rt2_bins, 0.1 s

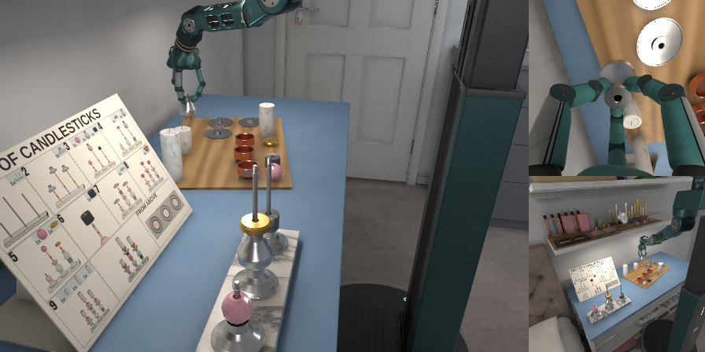R 659 -181 892, 0 0 -100, -87 50 0, 21, tips 0 -18 153, 17 10 152, -16 9 152. Base. Camera 112 1040 1285, 21 -87 -45, -97 -24 1

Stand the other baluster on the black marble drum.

0 128 128 129 128 128 128 245 128 128 128 128 128 128 128 128 128 128 128 128
